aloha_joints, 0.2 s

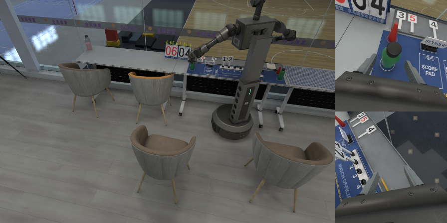R joints 5 65 -45 111 -20 -17 55, 423 -336 945, 51 43 -74, 62 -78 -2, 69. L joints 8 55 -35 78 -24 2 44, 501 456 876, 61 -35 -71, -50 -87 0, 78. Torso joints 945. Base. Camera -1819 1501 2269, 71 -21 -67, -29 -96 0
[0.136, 0.959, -0.608, 1.354, -0.412, 0.032, 0.775, 0.71, 0.090, 1.135, -0.777, 1.941, -0.346, -0.295, 0.957, 0.63, 0.945, 0.000, 0.000, 0.000]

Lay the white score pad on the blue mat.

[0.038, 1.077, -0.549, 1.580, -0.408, -0.033, 0.870, 0.71, 0.118, 1.140, -0.770, 1.825, -0.431, -0.298, 1.076, 0.62, 0.945, 0.000, 0.000, 0.000]
